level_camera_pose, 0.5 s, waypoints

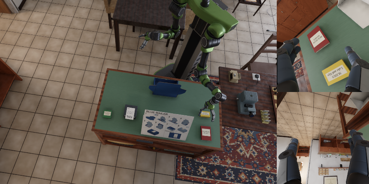R 107 1629 1358, -60 80 -2, 13 7 -99, 126, tips 0 -75 146, 12 74 147, -12 74 147. L 712 1676 546, -15 65 -74, -67 48 56, 117, tips 0 67 146, 12 -67 146, -12 -66 147. Base. Camera 1797, 5 90 43, 100 -5 0
R527907589440580498513507401126t500500500i500500500m500500500 L678919386485565426433548556117t500500500i500500500m500500500 B500500500

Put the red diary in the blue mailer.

L681924367497587451406514532117m500499500
